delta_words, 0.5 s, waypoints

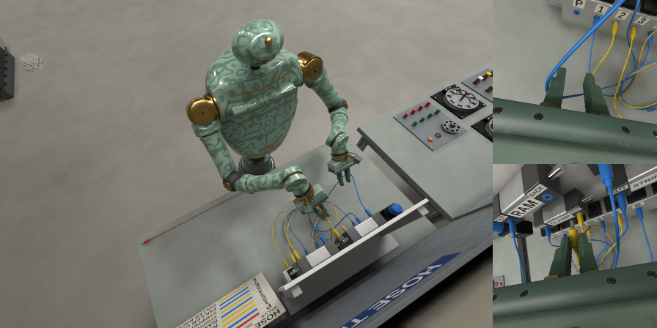R 237 857 264, 59 70 -39, -80 43 -42, 12. L 386 967 451, 28 79 -54, -89 0 -46, 26. Base. Camera 1132, -6 86 50, 100 6 0

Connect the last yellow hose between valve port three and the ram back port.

R right 0 close 12 L right 0 tipaway 0 open 1 B500500500
